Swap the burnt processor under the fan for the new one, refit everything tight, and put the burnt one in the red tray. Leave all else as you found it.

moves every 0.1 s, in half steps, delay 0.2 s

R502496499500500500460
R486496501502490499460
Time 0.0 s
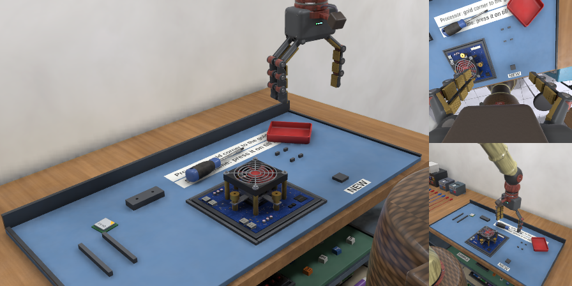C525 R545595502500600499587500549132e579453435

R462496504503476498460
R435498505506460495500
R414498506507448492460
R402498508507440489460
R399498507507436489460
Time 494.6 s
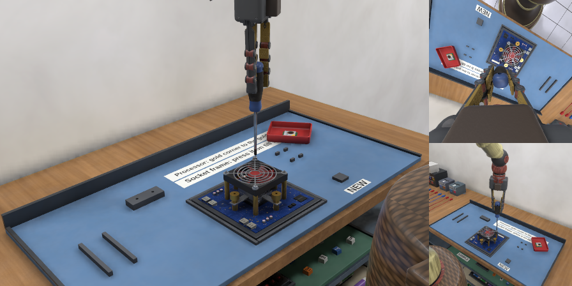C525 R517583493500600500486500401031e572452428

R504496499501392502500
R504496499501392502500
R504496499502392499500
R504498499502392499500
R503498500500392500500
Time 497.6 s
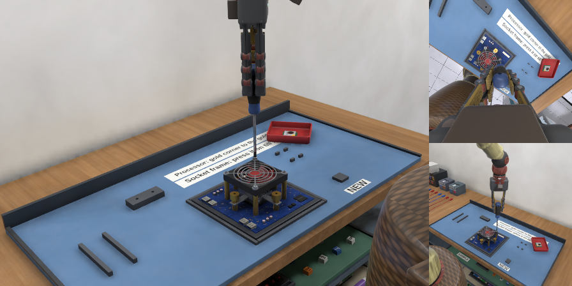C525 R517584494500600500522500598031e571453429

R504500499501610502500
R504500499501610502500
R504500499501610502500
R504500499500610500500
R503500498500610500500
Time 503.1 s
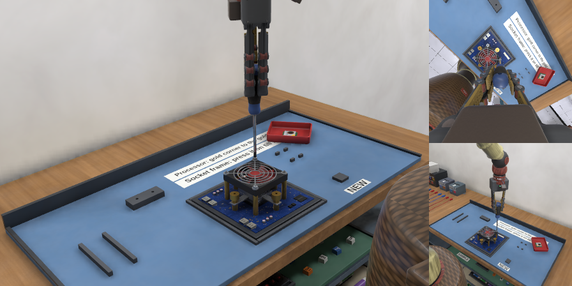C525 R517584494500600500512500599031e571453429

R504500499500610500500
R504500499500610500500
R504500499501610502500
R503500498501610502500
R503500498500610500500
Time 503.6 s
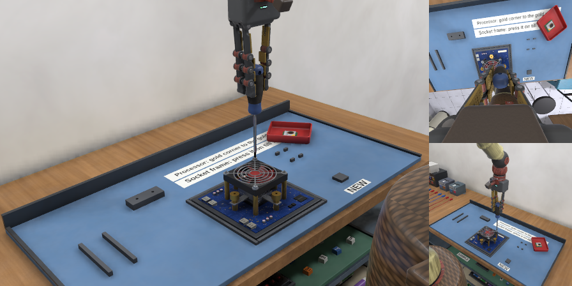C525 R517584494500600499585500553031e571453429

R503500498500610500500
R503500498500610500500
R503500498500610500500
R503500498500610500500
R503500498500610500500
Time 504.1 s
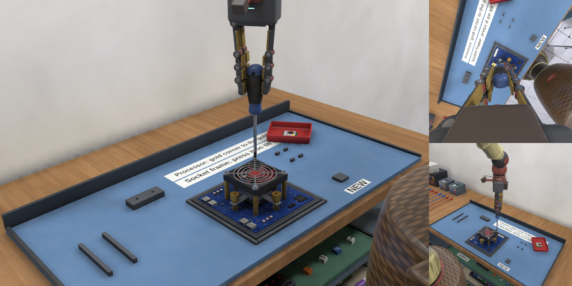C525 R517584493500600500590500457031e572452429

R503500498500610500500
R502500499500610500500
R502500499500610500500
R502500499500610500500
R503500500500610500500
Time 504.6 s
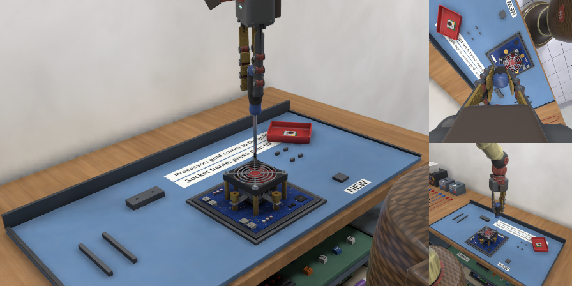C525 R517585493500600500514500401031e572452429

R503500500500602500500
R504500499500566500500
hold
hold
hold
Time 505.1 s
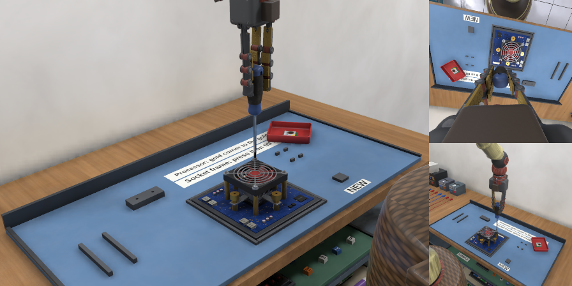C525 R517585493500600500440500420031e571453429

R502492499
R503486498500494500500
R504486499500456500500
R504492499500416500500
R504496499500396500500
R504496499500392500500
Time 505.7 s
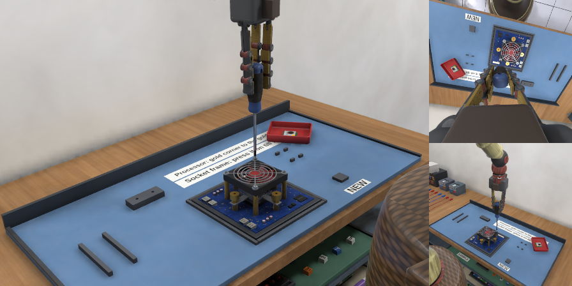C525 R517583493500600500450500413031e572452428

R504496499500392500500
R504496499500392500500
R504496499500392500500
R503496500501392502500
R503496500501392502500
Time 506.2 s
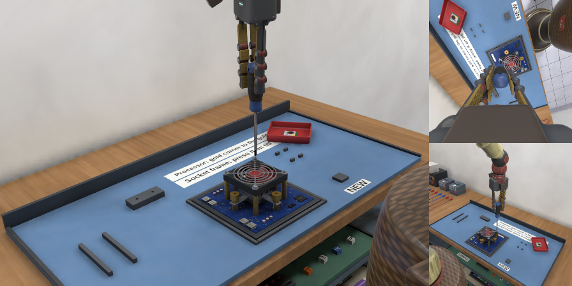C525 R517583493500600500544499410031e572452428

R504496499502392499500
R504498499502392499500
R503498500500392500500
R503496500500392500500
R501496502500392500500
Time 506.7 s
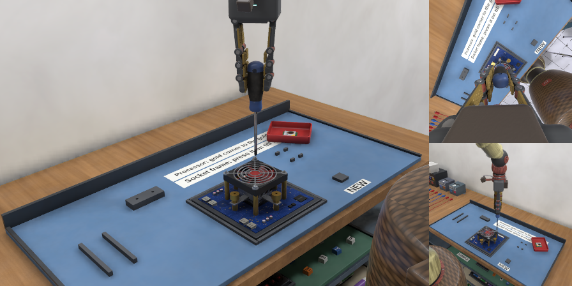C525 R517583493500600500599500487031e572452428

R503496500502390499500
R503496500502390499500
R502496499500392500500
R502496499500392500500
R503496500500392500500
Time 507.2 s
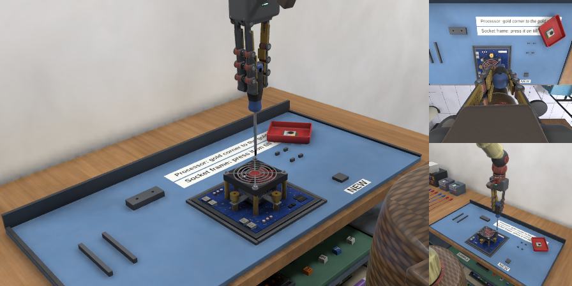C525 R517583494500600500565500576031e572452428

R502496499500392500500
R502496499500392500500
R502496499501392502500
R502496499501390502500
R503498498502398499500
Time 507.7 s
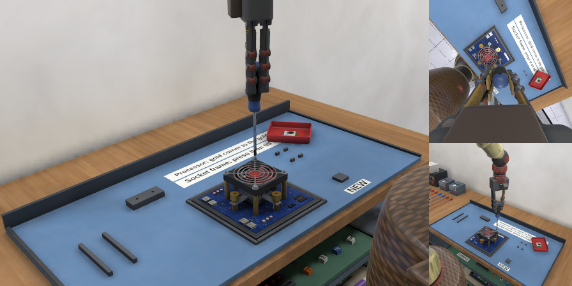C525 R517583494500600500472500596031e572452428

R503504498502436499500
R502510499500484500500
R503506500498540501500
R504500502498584501500
R504500499501604502500
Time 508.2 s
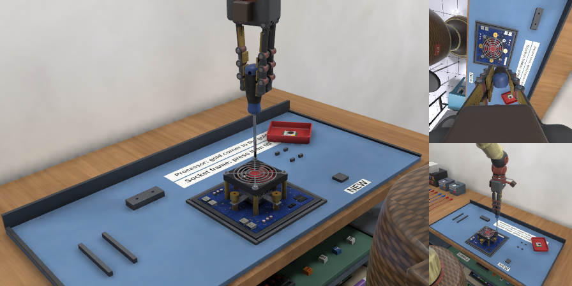C525 R516585494500600500420500561031e571453429

R504500499501610502500
R504500499501610502500
R504500499500610500500
R504500499500610500500
R504500499500610500500
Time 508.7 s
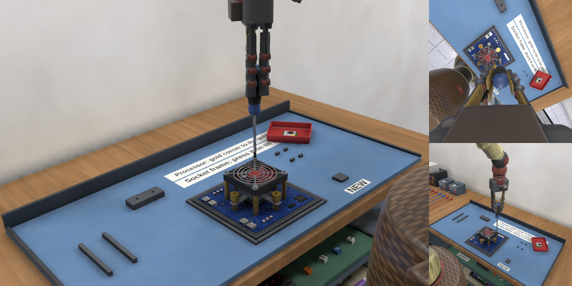C525 R517585494500600500492500600031e572453429

R504500499501610502500
R504500499501612502500
R504500499501612502500
R504500499500610500500
R503500498500610500500
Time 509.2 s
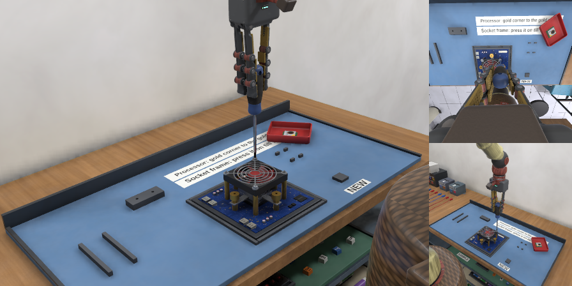C525 R517585494500600500579500561031e572453429

R503500498500610500500
R503500498501610502500
R503500498501610502500
R503500498500610500500
R502500499500610500500
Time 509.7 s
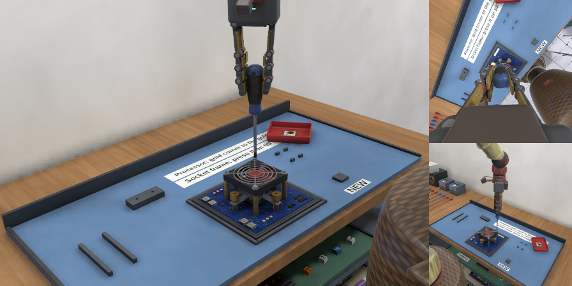C525 R517585493500600500594500467031e572453429

R503500498500612500500
R503500498500612500500
R504500499501610502500
R503500500500610500500
R503500500500610500500
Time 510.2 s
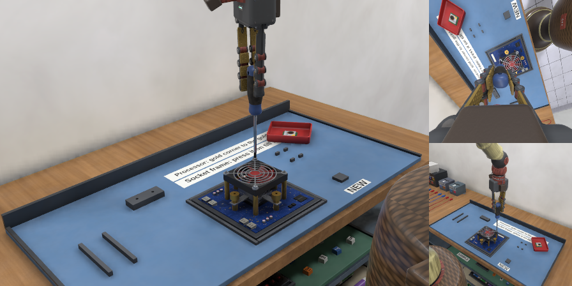C525 R517585493500600500523500403031e572453429

R502500499500602500500
R503500498500566500500
R503500498500526500500
R504500499500506500500
hold
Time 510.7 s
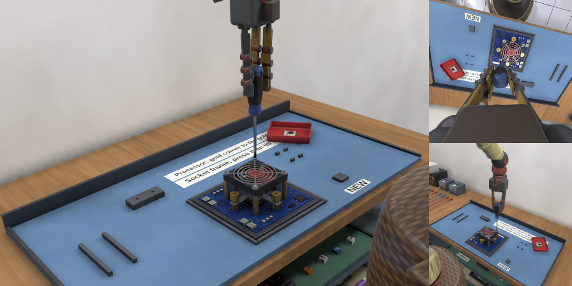C525 R517585493500600500441500419031e571453429

R504498499
R503492498
R503486498500494500500
R503486498500456500500
R504492499500416500500
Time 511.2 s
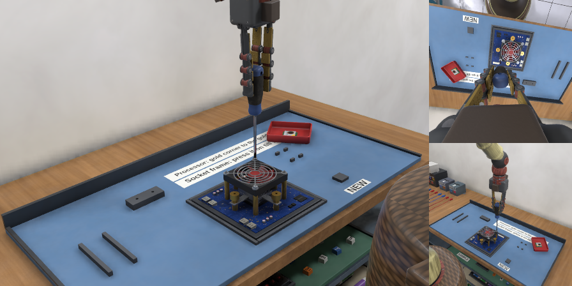C525 R517585493500600500439500420031e572452429

R504496499500396500500
R503496500500392500500
R503496500500392500500
R504496499501392502500
R504496499501392502500
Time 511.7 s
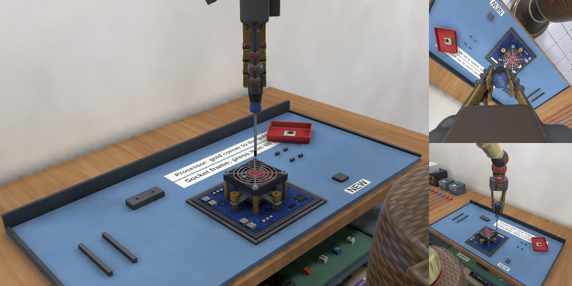C525 R517583493500600499505499400031e572452428

R504496499502392499500
R504496499502392499500
R503496500500392500500
R503496500500392500500
R503496500500390500500
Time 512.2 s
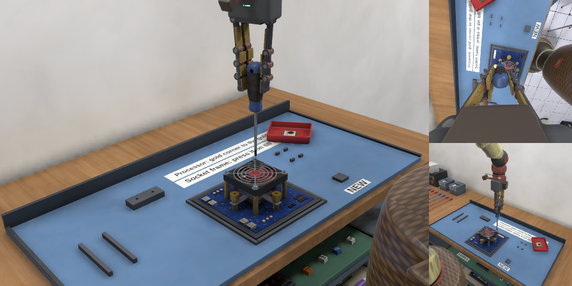C525 R517583493500600500591500459031e572452428

R503498500500390500500
R503498500500392500500
R503496500502392499500
R503496500502392499500
R502496499500392500500
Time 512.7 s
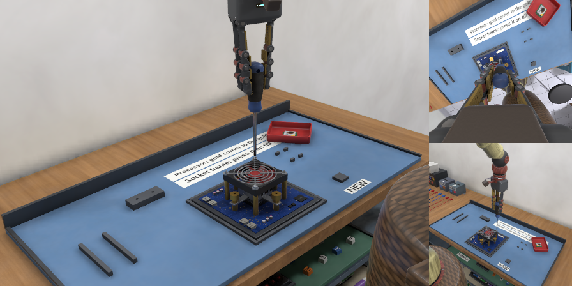C525 R517583494500600500589500545031e572452428

R503496500500392500500
R503496500501392502500
R502496499501392502500
R503496498500390500500
R502496499502390499500
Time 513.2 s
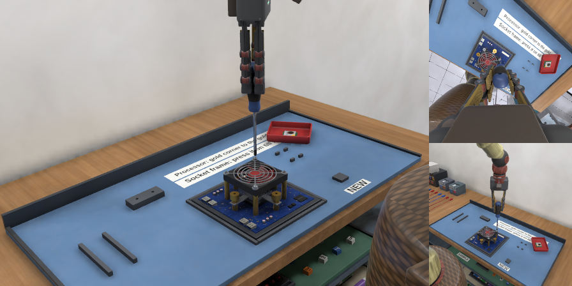C525 R517583494500600500501500600031e572452428

R502496499502392499500
R502498499500400500500
R503504498500436500500
R504510499501482502500
R504506499501542502500
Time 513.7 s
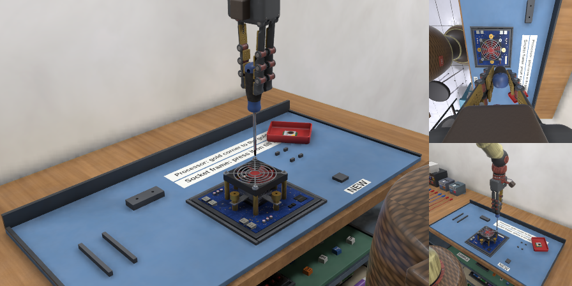C525 R516583494500600500424500565031e572452428

R503500500500588500500
R503500500500610500500
R503500500498614501500
R504500499498614501500
R504500499501606502500
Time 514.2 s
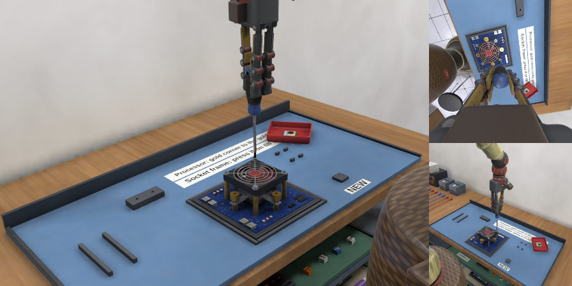C525 R517585494500600500457500590031e571453429

R504500499501568502500
R503500500501528502500
hold
hold
R502500499501542502500
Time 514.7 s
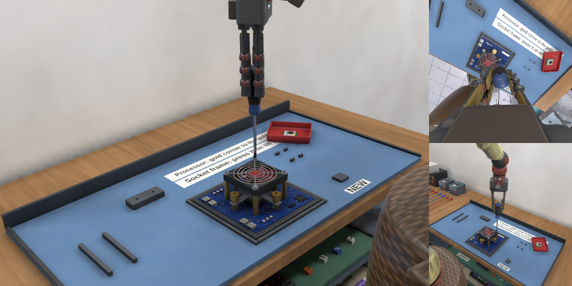C525 R517585494500600500527500596031e571453429

R503500498501576502500
R504500499501560502500
R504500499501524502500
hold
hold
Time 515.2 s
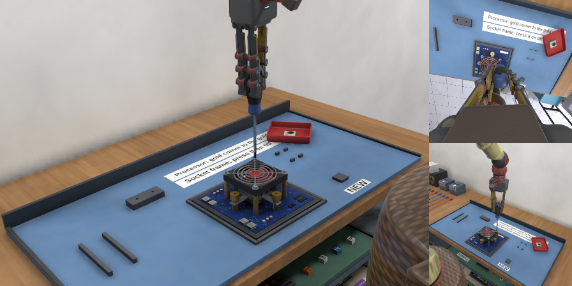C525 R517585494500600500559500581031e571453429

R502500499500544500500
R502500499500578500500
R504500499500562500500
R504500499
Re494494505
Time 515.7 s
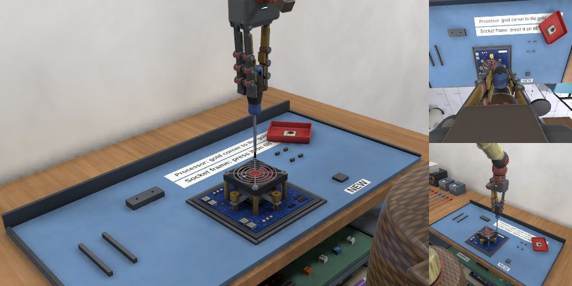C525 R517585494500600500580500560031e571453429

hold
hold
R503500498500544500500
R503500498501580502500
R503500498501562502500
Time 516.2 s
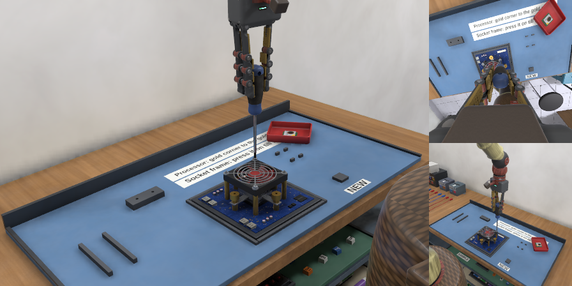C525 R517585494500600499586500552031e571452429

R504500499500526500500
hold
hold
R503500498502544499500
R503500498500580500500
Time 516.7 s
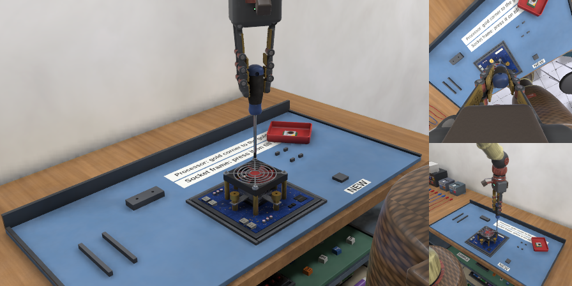C525 R517585494500600499599500517031e571452429

R504500499500564500500
hold
hold
hold
R503500498502494499500
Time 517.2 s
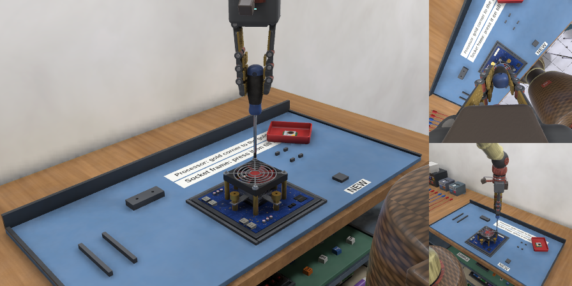C525 R517585493500600499598500480031e571452429

R502498499502486499500
R503488500500488500500
R504480499
R504480499501498502500
hold
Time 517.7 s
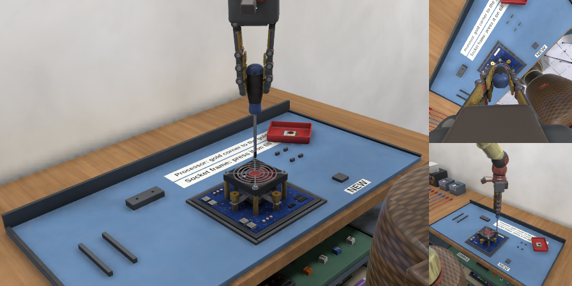C525 R517583494500600499599500487031e572452429

hold
R502498499
hold
hold
R503482500500496500500
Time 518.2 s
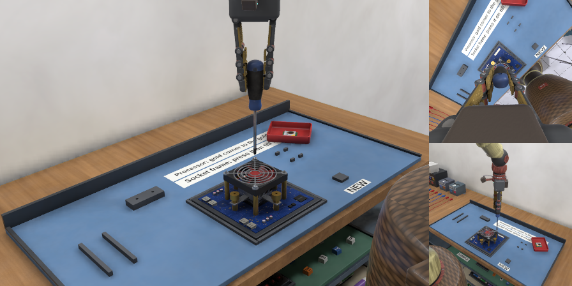C525 R517582493500600500599500487031e572451428

R502470506502486499500
R498472520505460496500
R492488532505436494500
R488498540505422491500
R488502543505418491500
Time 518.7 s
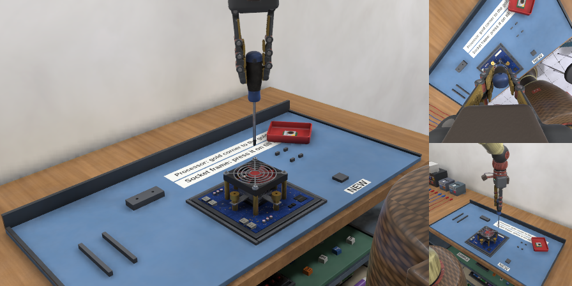C525 R516578496501600502600498507031e573451427

R490500543506416488500
R492498542506416488500
R491498540503416488500
R491500540502416486500
R489502541501418484500
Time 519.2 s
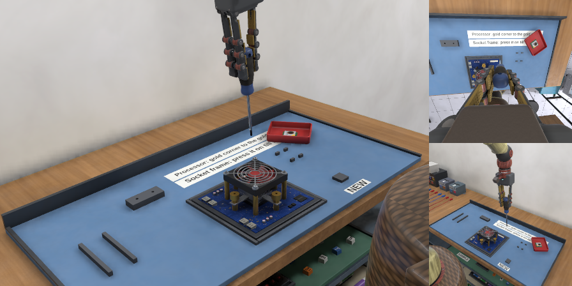C525 R513579508508599509567488574031e567454433

R489502541501418482500
R489500541501418482500
R490500539498418481500
R490500539497418480500
R491504540496420478500
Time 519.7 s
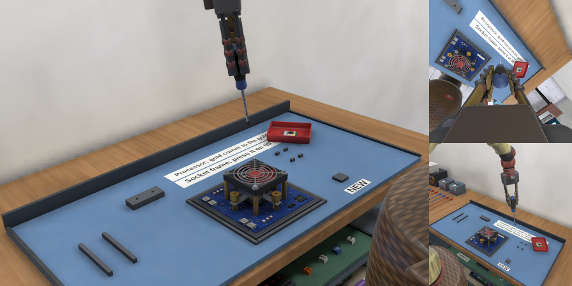C525 R509581519514598516496484599031e561458439

R488512537497424477500
R487524533499428476500
R486546518502444476500
R485566504507462479500
R487580493511480484500
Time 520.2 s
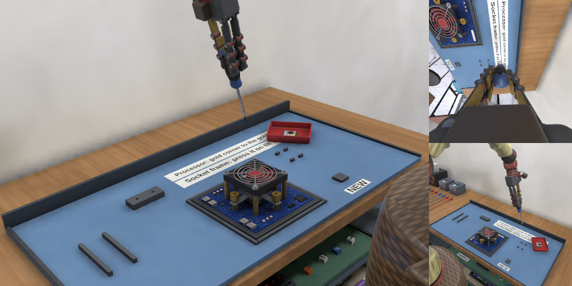C525 R505587529522594525428498570031e552465446

R491578485510494490500
R495564486509500495500
R498546491504500499500
R493530485498500504500
R486524475491500507500
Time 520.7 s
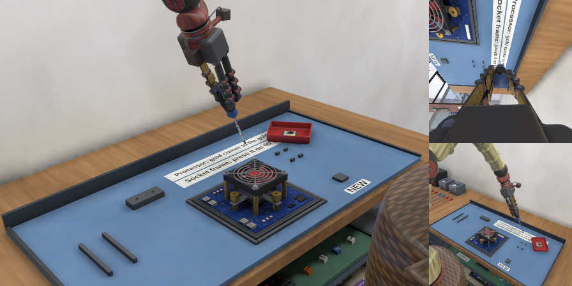C525 R502605527528590534422500563031e543473449

R480528468486500511500
R476538463483500514500
R477546464481500515500
R480550468481500515500
R482550474481502515500
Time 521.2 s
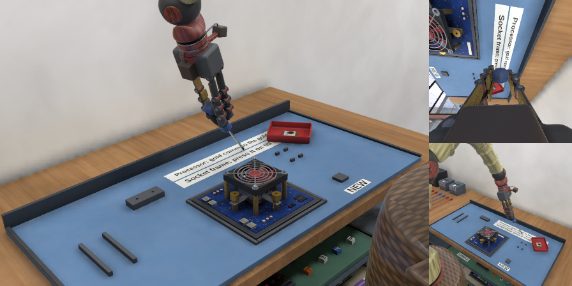C525 R496612520521594526422500563031e541476449

R483550475481502515500
R487552477484500515500
R490552480485500514500
R492546483486500511500
R494538489487500510500
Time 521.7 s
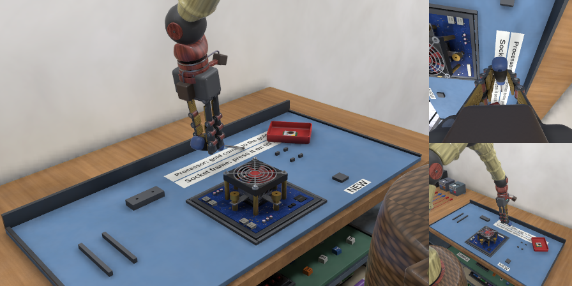C525 R491626514510599512422500563031e538481454

R498532491489500509500
R501528494490500510500
R501528494492500509500
R499524496491502507500
R500514497
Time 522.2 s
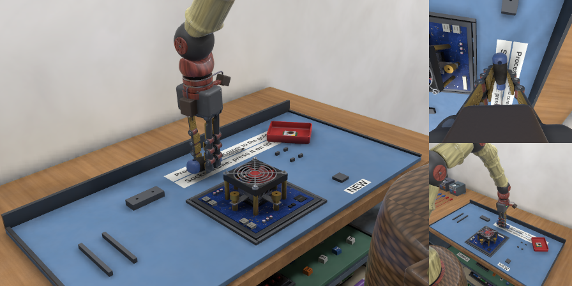C525 R489636512502600503422500563031e537487459

hold
hold
R503500498498500501514
hold
hold
hold
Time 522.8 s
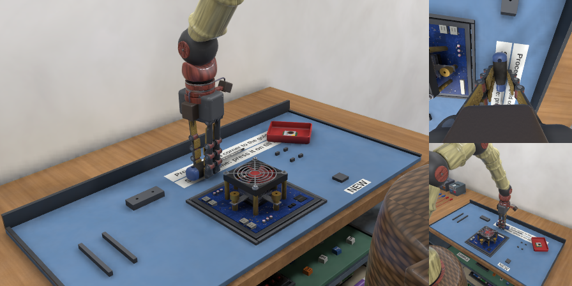C525 R489639511500600500422500563031e537489461

hold
hold
hold
hold
hold
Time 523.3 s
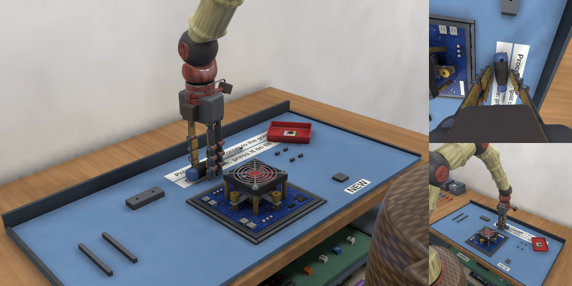C525 R489639511500600500422500563045e537490461

hold
R503478500
R502460499
R502444499
R505442496500500500535
R504434499
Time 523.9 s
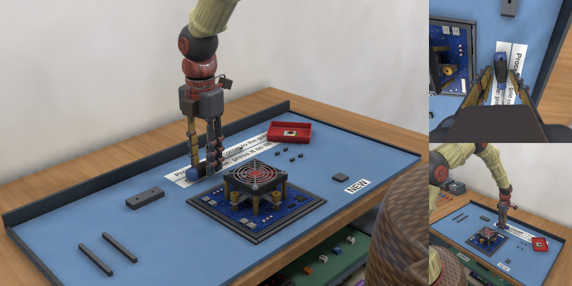C525 R489636512500600500422500563045e538487460

R503428500
R502424499
R502426499
R502440499
R504458499
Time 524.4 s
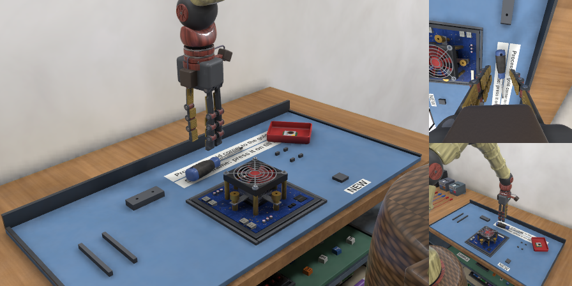C525 R489619511499600500423500563050e543477455

R504478499
hold
hold
hold
R502496499
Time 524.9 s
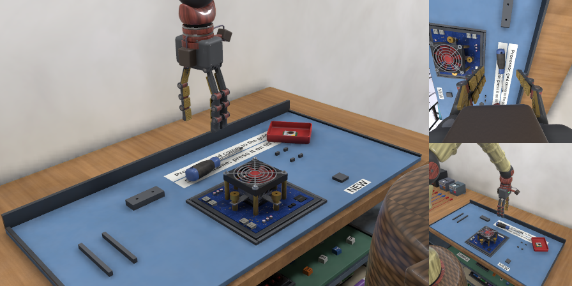C525 R489610511500600500422500563080e546473452

hold
hold
hold
hold
hold
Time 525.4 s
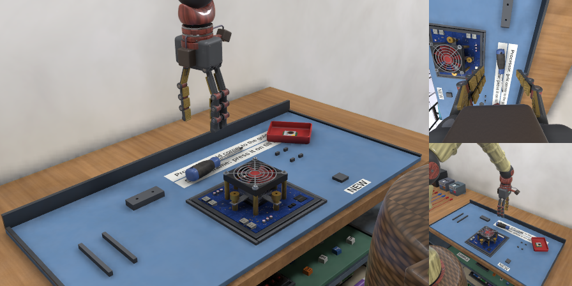C525 R489610511500600500422500563080e546473452

hold
hold
hold
